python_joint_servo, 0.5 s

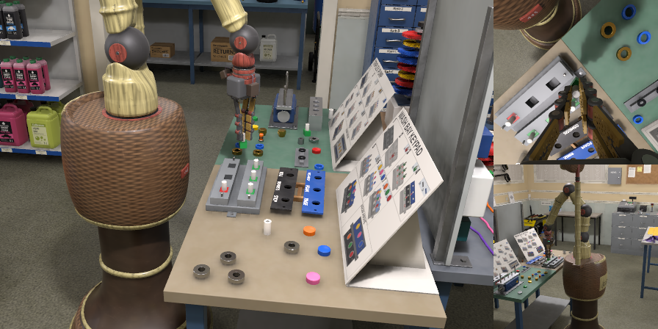R joints -1 -8 39 121 1 28 30, 386 13 945, 0 1 -100, 49 87 1, 11. Torso joints 243. Base. Camera 736 -1305 1498, -22 87 -43, 97 26 2
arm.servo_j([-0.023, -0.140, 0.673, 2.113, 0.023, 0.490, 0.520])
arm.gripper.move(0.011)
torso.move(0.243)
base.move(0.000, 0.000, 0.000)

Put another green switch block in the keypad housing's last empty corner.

arm.servo_j([0.126, -0.123, 0.724, 2.134, 0.015, 0.402, 0.628])
arm.gripper.move(0.000)
